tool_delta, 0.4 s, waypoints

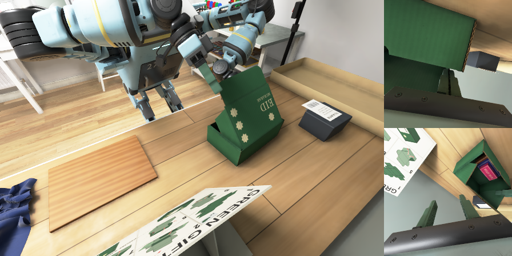R 55 233 390, 55 73 -40, 8 43 90, 54. L 245 401 549, 61 27 -75, 77 2 64, 2. Base. Camera 503, -2 69 72, 100 2 0

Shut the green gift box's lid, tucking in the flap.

R450537511486514471506 L500500501499500500498 B500500500
